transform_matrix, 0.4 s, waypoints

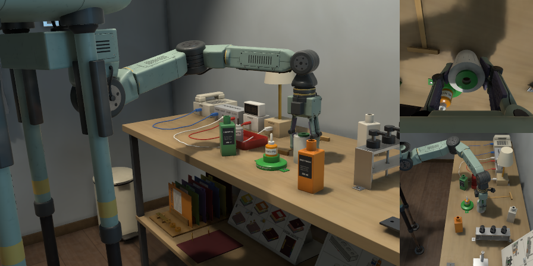R 645 -406 805, 0 0 -100, -13 -99 0, 56. Camera -488 -892 1166, 77 59 -25, 60 -80 -5
matrix: 0.991 -0.134 -0.003 0.645 -0.134 -0.991 0.003 -0.406 -0.003 -0.003 -1.000 0.805; gripper: 0.056

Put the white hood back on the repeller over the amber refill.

matrix: 0.994 0.106 -0.002 0.645 0.106 -0.994 0.001 -0.406 -0.002 -0.002 -1.000 0.865; gripper: 0.047
